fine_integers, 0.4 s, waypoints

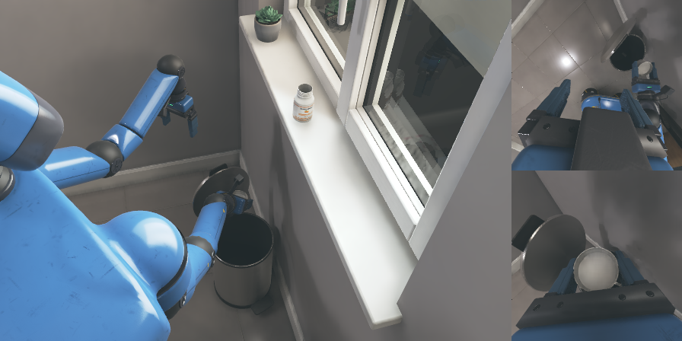R 696 9 591, 70 8 -71, 11 -99 0, 66. L 683 216 848, 0 0 -100, 0 -100 0, 94. Camera -145 -536 1894, 57 33 -75, 51 -86 1
69592,948,59122,-28582,-1633,-11849,6611,68262,21634,84824,-31414,12,18,9400

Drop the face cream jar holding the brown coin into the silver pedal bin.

69617,989,49181,-28579,-1622,-11848,5647,68254,21595,74865,-31413,11,5,9400
